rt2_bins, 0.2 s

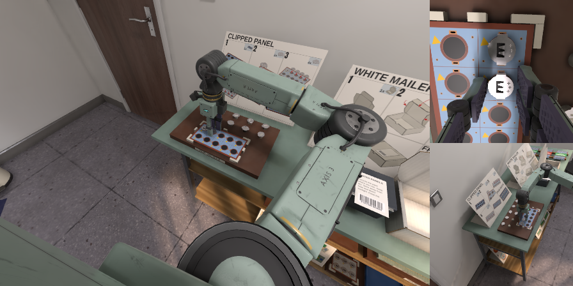R 658 197 52, 0 0 -100, 99 -14 0, 33. Base. Camera 228 27 517, 60 23 -77, 35 -94 0

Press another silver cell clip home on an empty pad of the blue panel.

0 128 128 129 128 128 128 171 128 128 128
